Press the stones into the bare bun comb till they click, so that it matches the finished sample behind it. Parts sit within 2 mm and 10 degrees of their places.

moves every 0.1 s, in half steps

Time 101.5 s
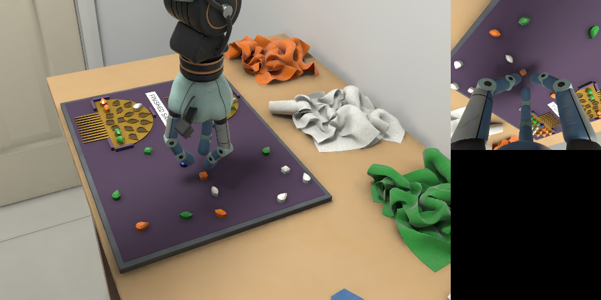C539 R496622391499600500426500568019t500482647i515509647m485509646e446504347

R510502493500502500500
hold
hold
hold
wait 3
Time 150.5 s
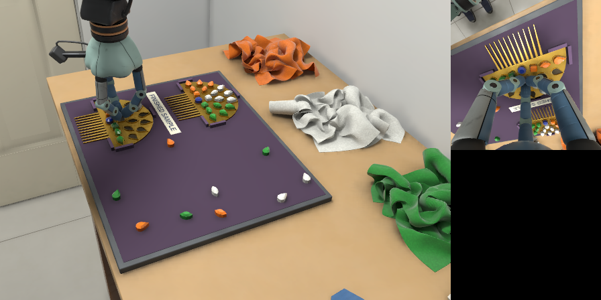C539 R456628428500600500543500590003t500490646i507504646m492504646e429509367

R500514500t500499500i500501500m500501500
R499516498t500504498i494497497m505497497
R499518498t500505498
R499522498
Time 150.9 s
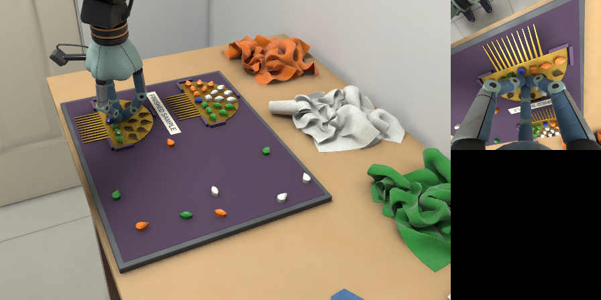C539 R456629428500600501543499590002t500490645i507504645m492504645e430510368

R499524498m506497497
R499526498m506497498
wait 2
R499514498
R499502498t500503499i496497498m504498498
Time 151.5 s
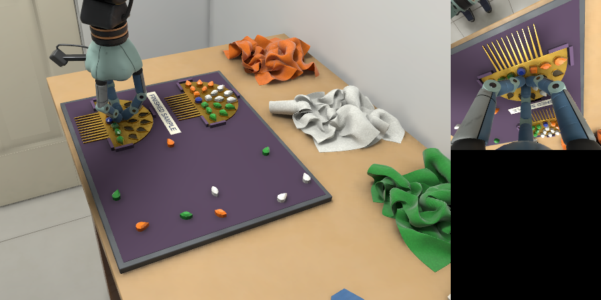C539 R456629428500600501543499590002t500490645i507504645m492504645e430510368

R499498498t500501500i498499499m501499499
R499494498t500499500i501500500m499500500
R500482500t500498500i502501500m498501500
R501472498t500499500i500500499m499500500
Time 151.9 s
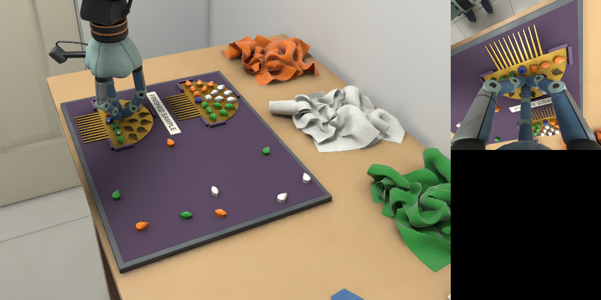C539 R456627428500600500543500590002t500490645i507504646m492504645e429508367

R511472488t500494500i506504500m494504500
R521480475t500494501i507504501m494504501
R535490456
R547496442t500497501m497502501
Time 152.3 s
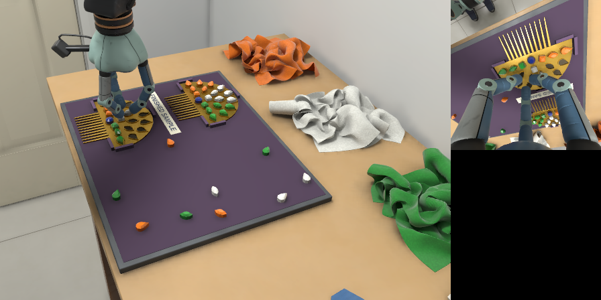C539 R461622422500600500543500590016t500484646i514508646m486508646e431504362

R553498436500498500500
R558500430
R559500427m499500500
R559500427
